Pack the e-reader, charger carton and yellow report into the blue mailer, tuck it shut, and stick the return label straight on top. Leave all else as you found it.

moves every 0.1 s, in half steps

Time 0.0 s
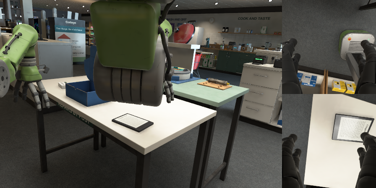C518 R517564443500600500412500548126t518426647i518574647m482574647r482426647e505518368 L394579437500600500588500452126t518574647i518426647m482426647r482574647e406538364

R502498498 L502498498
R499494496 L502494498
R499482496e500484502 L502482498e500484502
R500468498e500468502 L500466498e500468502
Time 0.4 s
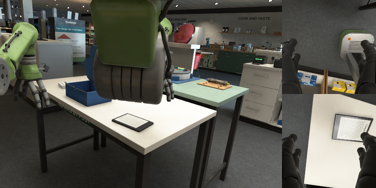C518 R517562443500600500412500548126t518426647i518574647m482574647r482426647e505517368 L394576437500600500588500452126t518574647i518426647m482426647r482574647e406536364

R502452498e500456502 L499452496e500456502
R501446496e500452502 L499446496e500452502
R501448496e500452502 L502448498e500452502
R502452498e500452502 L502452498e500454502
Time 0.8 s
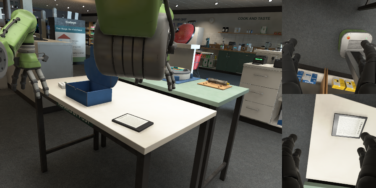C518 R517551443500600500412500548126t518426647i518574647m482574647r482426647e505507369 L394565437500600500588500452126t518574647i518426647m482426647r482574647e406526364

R502452498e500452502 L502452498e500454502
R502452498e500452502 L500452498e500454500
R502454498e500454502 L500454498e500454500
R499458496e500458500 L501460496e500458500
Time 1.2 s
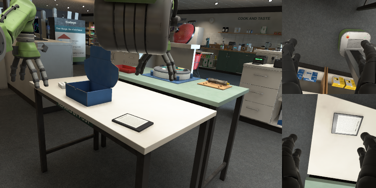C518 R517542443500600500412500548126t518426647i518574647m482574647r482426647e505497369 L394556437500600500588500452126t518574647i518426647m482426647r482574647e406516364

R499468496e500466500 L501470496e500466500
Re500482500 L502484498e502482500
R502496498
L500498498
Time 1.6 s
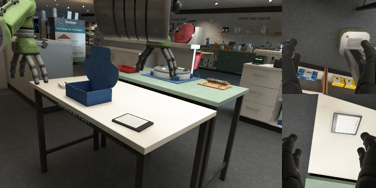C518 R517539443500600500412500548126t518426647i518574647m482574647r482426647e505492368 L394553437500600500588500452126t518574647i518426647m482426647r482574647e406512364

hold
hold
R515542474500482500500t500501500i500499500m500499500r500501500
R532584452500462500500t500504501i500494502m500494502r500506502
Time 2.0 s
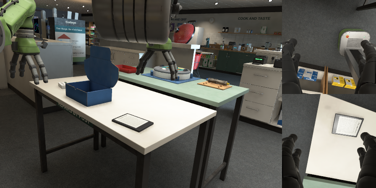C518 R519545440500600500408500540126t518427647i518573647m482573647r482427647e505494367 L394553437500600500588500452126t518574647i518426647m482426647r482574647e406512364

R542606441500454500500t500501500i500499500m500499500r500501500
R542598441502454500500
R547584434500454500500
R553562425500454500500
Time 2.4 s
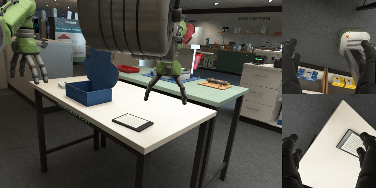C518 R529564428500600500400500507126t518428647i518572647m482572647r482428647e507508355 L394553437500600500588500452126t518574647i518426647m482426647r482574647e406512364

R562538412500454500500
R568518403500454500500
R574508399500454500500
R574506399500454500500
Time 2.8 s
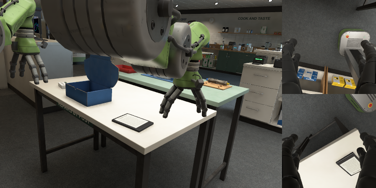C518 R543569408499600501404500473126t518428647i518572647m482572647r482428647e509512340 L394553437500600500588500452126t518574647i518426647m482426647r482574647e406512364

R574506399500454498500e505496441
R574506399498454498500
R573506397498454498500
R573506397498454498500 L500500498
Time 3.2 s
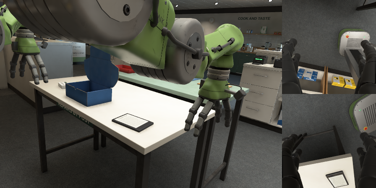C518 R559570386499600501418500442126t518428647i518572647m482572647r482428647e510512328 L394553437500600500588500452126t518574647i518426647m482426647r482574647e406511364

R574504399500454498500
R574506399500454498500
R573506397498454498500
R573506397498454500500
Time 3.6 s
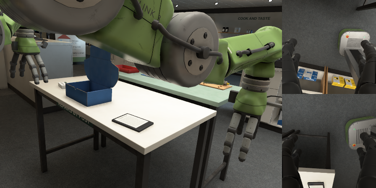C518 R575571365499600501442500418126t518428647i518572647m482572647r482428647e512511320 L394553437500600500588500452126t518574647i518426647m482426647r482574647e406511364

R574506399500454500500
R569504407500458498500
R542502439498474498500
R515500476498490498500
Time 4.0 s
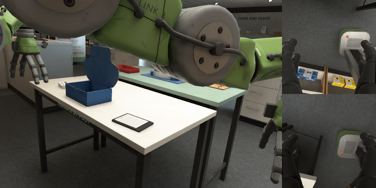C518 R586573349499600501464500407126t518428647i518572647m482572647r482428647e516509317 L394553437500600500588500452126t518574647i518426647m482426647r482574647e406511364

hold
hold
hold
hold
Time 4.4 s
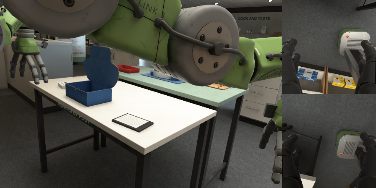C518 R586572350500600500464500407126t518428647i518572647m482572647r482428647e516509317 L394553437500600500588500452126t518574647i518426647m482426647r482574647e406511364

hold
R500498498
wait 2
R498498498
hold
Le498508500
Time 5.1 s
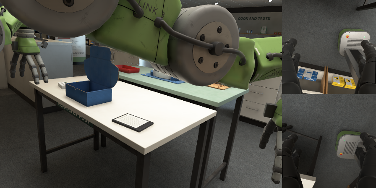C518 R586572350500600500464500407126t518428647i518572647m482572647r482428647e516509317 L394553437500600500588500452126t518574647i518426647m482426647r482574647e406511364

Re500502500 Le499520506
hold
hold
hold
hold
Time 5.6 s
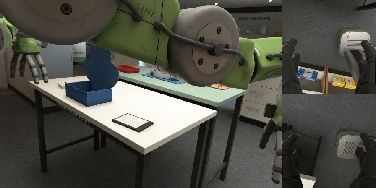C518 R586572350500600500464500407126t518428647i518572647m482572647r482428647e516509317 L394553437500600500588500452126t518574647i518426647m482426647r482574647e406514365

B500501500
B502504499
B504510497
B507517496
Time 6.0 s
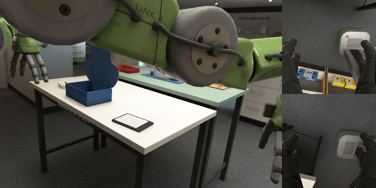C518 R585572350499600501463500407126t518428647i518572647m482572647r482428647e515509319 L394553438500600500588500452126t518574647i518426647m482426647r482574647e405514366

B509523495
B511529493
B513535491
B516540490
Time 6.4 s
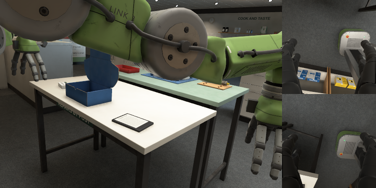C518 R578572357500600500462500408126t518428647i518572647m482572647r482428647e507509327 L388553449500600500587500450126t518574647i518426647m482426647r482574647e398514377

B518544489
B520549488
B521553487
B523557486
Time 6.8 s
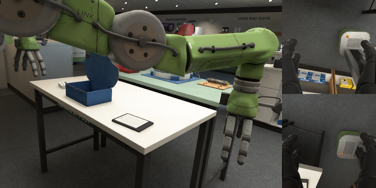C518 R565573369499600500458500409126t518428647i518572647m482572647r482428647e493509341 L379553468500600500585500447126t518574647i518426647m482426647r482574647e386514395

B524560485
B525563484
B526566484
B527568484
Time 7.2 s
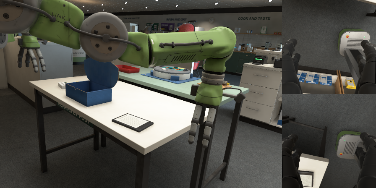C518 R550572386500600500454500411126t518428647i518572647m482572647r482428647e477509361 L368553493500600500582500443126t518574647i518426647m482426647r482574647e372514420

B528569483
B528569483
B528569483
B528568483
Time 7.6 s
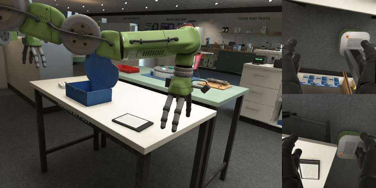C518 R533572405500600500450500413126t518428647i518572647m482572647r482428647e459509384 L357553521500600500579500439126t518574647i518426647m482426647r482574647e358514448

B528568483
B527566484
B525564484
B524561485
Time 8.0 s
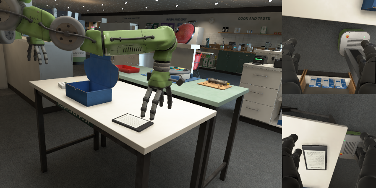C518 R518572425500600500446500416126t518428647i518572647m482572647r482428647e443509407 L348553549500600500576500435126t518574647i518426647m482426647r482574647e345514476

B523558486
B522555487
B521551487
B519546488
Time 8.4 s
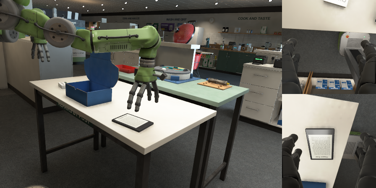C518 R507572441500600500442500418126t518428647i518572647m482572647r482428647e431509426 L342553572500600500574500432126t518574647i518426647m482426647r482574647e336514499

B516541490
B514536491
B512531492
B510525494
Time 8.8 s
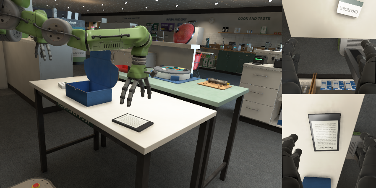C518 R499572452500600500440500420126t518428647i518572647m482572647r482428647e423509440 L338553588500600500572500430126t518574647i518426647m482426647r482574647e330514515

B507519496
B505513497
hold
hold
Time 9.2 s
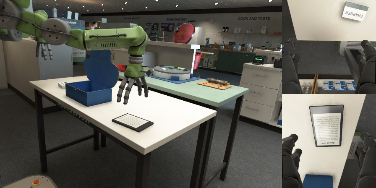C518 R496572457500600500439500421126t518428647i518572647m482572647r482428647e421509445 L337553594500600500571500430126t518574647i518426647m482426647r482574647e328514521

hold
hold
hold
hold
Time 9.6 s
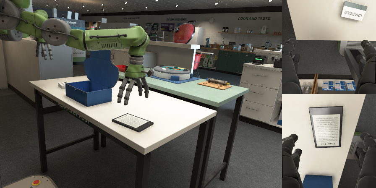C518 R497572456500600501439500421126t518428647i518572647m482572647r482428647e421509445 L337553593500600500571500430126t518574647i518426647m482426647r482574647e328514521

hold
E491503
E469509
E446516
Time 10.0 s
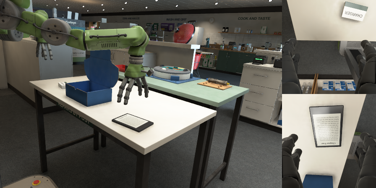C518 R497572456500600500439500420126t518428647i518572647m482572647r482428647e421509445 L337553594500600500571500430126t518574647i518426647m482426647r482574647e328514521

E436518
E448515
hold
hold
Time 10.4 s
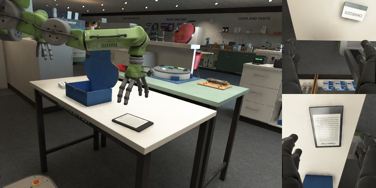C518 R497572456500600500439500420126t518428647i518572647m482572647r482428647e421509445 L337553593500600500571500430126t518574647i518426647m482426647r482574647e328514521

hold
hold
hold
hold
R501540504
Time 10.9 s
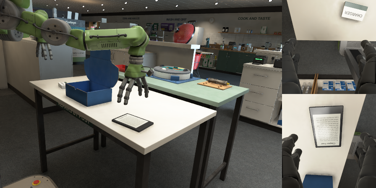C518 R497572456500600500439500420126t518428647i518572647m482572647r482428647e421509445 L337553594500600500571500430126t518574647i518426647m482426647r482574647e328514521

R504580507500498500500
R504594507
R501584504
R499552501
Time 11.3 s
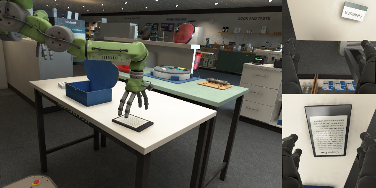C518 R498590458499600500440499420126t518428647i518572647m482572647r482428647e423516445 L337553594500600500571500430126t518574647i518426647m482426647r482574647e328514521

R496518499
hold
hold
R499514499499498499500
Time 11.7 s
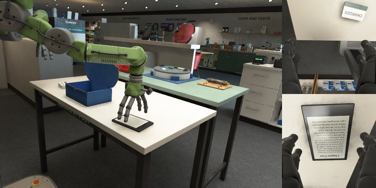C518 R498592458500600500440500420126t518428647i518572647m482572647r482428647e423517445 L337553593500600500571500430126t518574647i518426647m482426647r482574647e328514521

R500532500
R499542501
R499538501
R499522499
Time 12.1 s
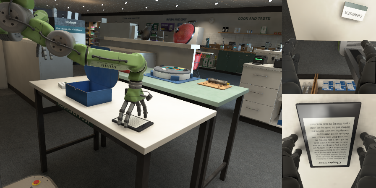C518 R498600458500600500441499419126t518428647i518572647m482572647r482428647e424519446 L337553594500600500571500430126t518574647i518426647m482426647r482574647e328514521

R499506499500500497500
hold
Rt500503500i500498500m500498500r500503500
Rt500505500i500495500m500495500r500505500
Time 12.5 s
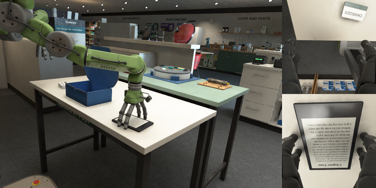C518 R498601458501600500441500419126t518429647i518571647m482571647r482429647e423520446 L337553593500600500571500430126t518574647i518426647m482426647r482574647e328514521

hold
Rt500504500i500496500m500496500r500504500
Rt500503500i500496500m500496500r500505500
Ri500496500m500496500
Rt500502500i500496500m500496500r500504500
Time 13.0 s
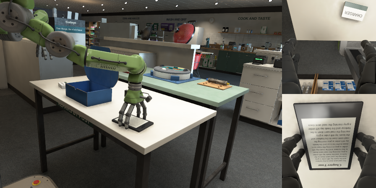C518 R498601458501600500441500419113t518435647i518564647m482564647r482436647e423520446 L337553594500600500571500430126t518574647i518426647m482426647r482574647e328514521

Rt500503500i500496500m500496500r500505500
Rt500503500i500501500m500495500r500501500
Rt500501501i500497501m500497501r500504501
Rt500506501i500487502m500488502r500513502
Rt500512502i500477502m500479503r500522503
Rt500515502i500475502m500476502r500525502
R499500499
Ri500477502
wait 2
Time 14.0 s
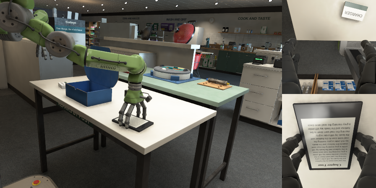C518 R498601458501600499441500419109t518437647i518562647m482562647r482437647e423520446 L337553594500600500571500430126t518574647i518426647m482426647r482574647e328514521

R500450500
R501404504
R500388520501502499500
R486404534500504500500
